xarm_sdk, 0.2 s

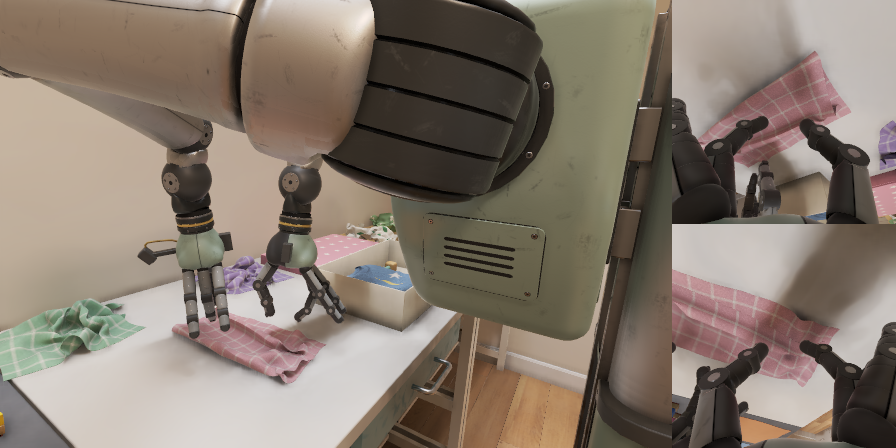R 404 -29 59, 1 13 -99, -88 -48 -7, 36, tips 0 -27 145, 23 103 129, 0 26 147, -23 100 131. L 513 49 63, -5 -15 -99, 78 -62 5, 36, tips 0 28 145, 23 -102 129, 0 -26 147, -23 -103 129. Base. Camera -17 461 352, 54 -82 -19, -83 -55 5
right.set_servo_cartesian([404.5, -28.9, 58.5, -176.0, 6.1, -61.1])
right.set_gripper_position(241)
right.move_thumb(0.0, -27.5, 144.9)
right.move_index(23.0, 102.6, 129.1)
right.move_middle(0.0, 26.0, 146.5)
right.move_ring(-23.0, 100.4, 131.2)
left.set_servo_cartesian([512.9, 48.7, 62.7, 177.1, 8.5, 50.9])
left.set_gripper_position(241)
left.move_thumb(0.0, 27.5, 144.8)
left.move_index(23.0, -102.3, 129.1)
left.move_middle(0.0, -25.8, 146.6)
left.move_ring(-23.0, -102.7, 128.8)
base.move(0.0, 0.0, 0.0)

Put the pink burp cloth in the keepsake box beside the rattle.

right.set_servo_cartesian([411.0, -27.8, 58.2, -176.5, 7.1, -64.9])
right.set_gripper_position(242)
right.move_thumb(0.0, -27.6, 144.8)
right.move_index(23.0, 102.7, 129.0)
right.move_middle(0.0, 25.9, 146.4)
right.move_ring(-23.0, 103.4, 128.2)
left.set_servo_cartesian([506.4, 52.5, 62.4, 177.3, 9.2, 56.4])
left.set_gripper_position(244)
left.move_thumb(0.0, 27.7, 144.7)
left.move_index(23.0, -102.6, 128.9)
left.move_ring(-23.0, -102.6, 128.9)
base.move(0.2, 0.0, 0.0)
